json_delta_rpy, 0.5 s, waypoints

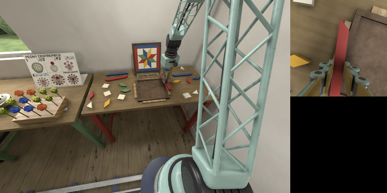R 747 -90 80, 2 -2 -100, -18 98 -2, 26. Base. Camera 58 200 652, 66 -9 -74, -13 -99 0

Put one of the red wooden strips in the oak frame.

{"arm": {"position": {"x": -24.6, "y": 33.3, "z": -10.2}, "rotation": {"roll": 1.2, "pitch": 1.4, "yaw": -10.1}, "grip": 0.00}, "base": {"forward": -0.1, "left": 0.0, "turn_left": 0.0}}
